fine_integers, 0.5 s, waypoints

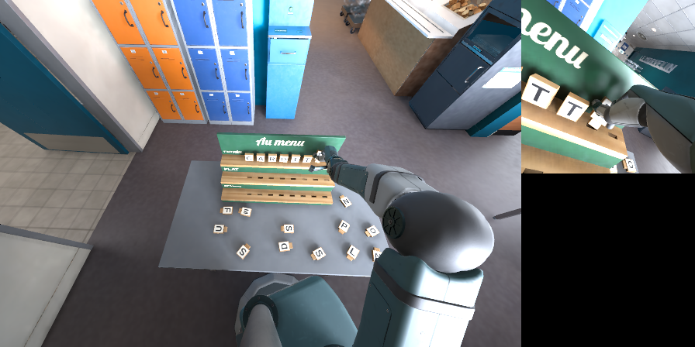R 393 593 186, 9 31 -95, 58 75 30, 0, tips 52 62 110, 21 42 63, 4 52 120. Base. Head 70 58. Camera -36 238 828, 18 50 -84, 94 -34 0
39265,59295,18622,-9682,-29306,-5116,0,5190,6214,11049,2113,4219,6334,378,5230,12041,0,0,0,12197,10053

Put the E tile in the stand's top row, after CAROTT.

39882,59668,17933,-9686,-29312,-5150,0,4630,6550,11007,2082,4264,6334,426,5021,11939,0,0,6,12181,10053
